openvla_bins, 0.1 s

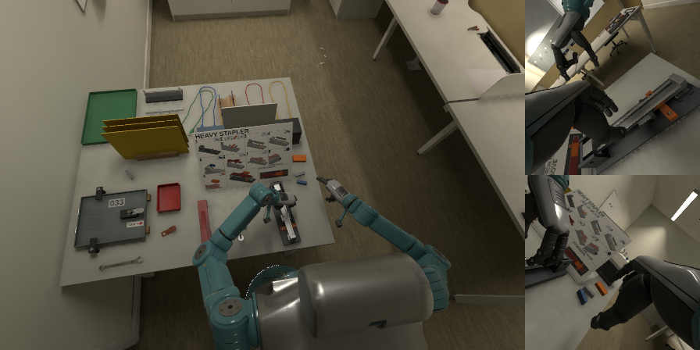R 259 60 1060, -25 4 97, -42 -90 -7, 56, tips 15 -2 125, 15 96 125, 6 43 74. L 94 137 1081, -3 41 91, -96 25 -14, 33, tips 15 -23 124, 21 -71 125, 4 -71 125. Base. Camera 1966, 5 -42 -91

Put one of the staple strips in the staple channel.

128 128 128 128 128 128 149 128 128 128 128 128 128 128 128 128 128 128 127 128 128 128 89 128 128 128 128 128 128 128 128 128 128 128 128
